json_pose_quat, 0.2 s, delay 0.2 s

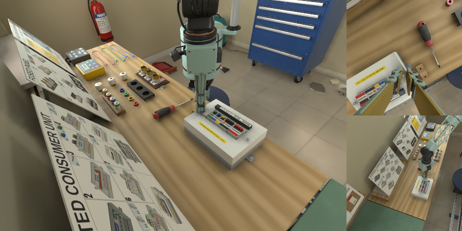R 780 280 92, 0 0 -100, -91 -42 0, 13. Base. Camera 1275 465 534, -63 -39 -67, -44 89 -10
{"arm": {"position": [0.780, 0.280, 0.092], "rotation": [0.001, 0.843, -0.538, -0.001], "gripper": 0.013}, "base": [0.000, 0.000, 0.000]}

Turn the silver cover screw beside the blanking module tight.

{"arm": {"position": [0.784, 0.285, 0.089], "rotation": [0.001, 0.963, -0.269, 0.000], "gripper": 0.007}}
